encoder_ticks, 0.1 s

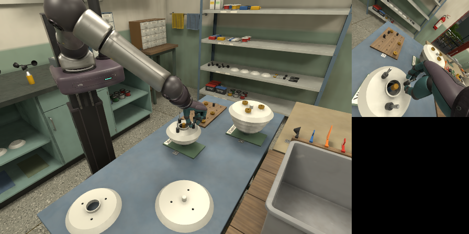R joints 8 68 44 89 -1 26 -84, 489 306 127, -1 5 -100, -9 99 5, 18, tips 15 30 124, 24 63 125, 6 63 125, -10 41 62, -21 40 56. Torso joints 833. Base. Camera 1017 -152 577, -70 49 -51, 59 81 -3
2140,2821,2552,3061,2034,2348,1095,18,15,30,124,24,63,125,6,63,125,-10,41,62,-21,40,56,833,0,0,2048

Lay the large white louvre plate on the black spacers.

2147,2773,2565,3076,2044,2371,1116,19,15,30,124,24,64,125,6,63,125,-10,40,66,-22,40,58,833,0,0,2048
